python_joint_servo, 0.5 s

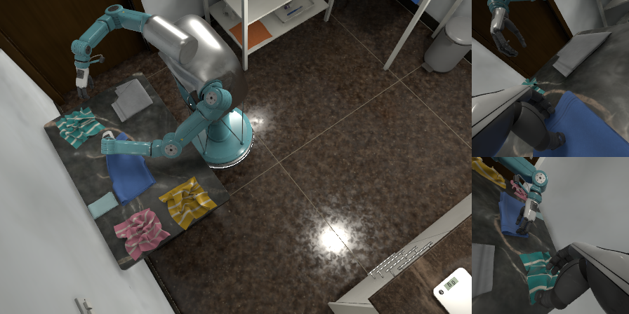R joints 56 67 -36 112 78 -64 -5, 531 -296 902, 9 0 -100, 76 64 7, 44, tips 15 17 124, 21 76 125, 4 77 125. L joints 68 1 -46 57 68 -76 -55, 573 -36 778, 0 -2 -100, 1 100 -2, 40, tips 15 -19 124, 21 -75 126, 4 -75 125. Torso joints 209. Base. Camera 464 939 2409, -19 -31 -93, -81 59 -3
right.servo_j([0.973, 1.161, -0.627, 1.961, 1.358, -1.114, -0.095])
right.gripper.move(0.044)
right.move_thumb(0.015, 0.017, 0.124)
right.move_index(0.021, 0.076, 0.125)
right.move_middle(0.004, 0.077, 0.125)
left.servo_j([1.178, 0.023, -0.810, 1.002, 1.192, -1.327, -0.951])
left.gripper.move(0.040)
left.move_thumb(0.015, -0.019, 0.124)
left.move_index(0.021, -0.075, 0.126)
left.move_middle(0.004, -0.075, 0.125)
torso.move(0.209)
base.move(0.000, 0.000, 0.000)

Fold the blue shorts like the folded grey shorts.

right.move_thumb(0.015, 0.018, 0.124)
right.move_middle(0.004, 0.076, 0.125)
left.servo_j([1.169, 0.018, -0.812, 0.980, 1.190, -1.312, -0.971])
left.move_thumb(0.015, -0.020, 0.125)
left.move_index(0.021, -0.074, 0.126)
